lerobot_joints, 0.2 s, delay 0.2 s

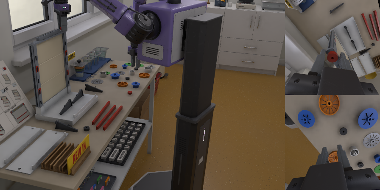R joints 124 -16 -12 110 -133 27 38, 444 -260 863, 1 0 -100, 100 0 1, 27. L joints 130 24 46 74 -19 -96 -52, 587 186 1153, 0 0 -100, -92 38 0, 38. Torso joints 823. Base. Camera -675 1284 1521, 52 -75 -41, -82 -58 3
{"right_j1.pos": 124.0, "right_j2.pos": -16.4, "right_j3.pos": -12.0, "right_j4.pos": 109.9, "right_j5.pos": -132.8, "right_j6.pos": 27.2, "right_j7.pos": 38.4, "right_grip.pos": 29, "left_j1.pos": 130.4, "left_j2.pos": 23.6, "left_j3.pos": 45.5, "left_j4.pos": 74.1, "left_j5.pos": -18.5, "left_j6.pos": -95.7, "left_j7.pos": -51.8, "left_grip.pos": 41, "t1.pos": 822.5, "forward.pos": 0.0, "left.pos": 0.0, "turn_left.pos": 0.0}

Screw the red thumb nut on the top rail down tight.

{"right_j1.pos": 123.9, "right_j2.pos": -16.3, "right_j3.pos": -11.9, "right_j4.pos": 109.9, "right_j5.pos": -132.7, "right_j6.pos": 27.0, "right_j7.pos": 38.4, "right_grip.pos": 29, "left_j1.pos": 136.7, "left_j2.pos": 16.0, "left_j3.pos": 31.8, "left_j4.pos": 74.0, "left_j5.pos": -7.3, "left_j6.pos": -88.7, "left_j7.pos": -3.1, "left_grip.pos": 41, "t1.pos": 823.2, "forward.pos": 0.0, "left.pos": 0.0, "turn_left.pos": 0.0}
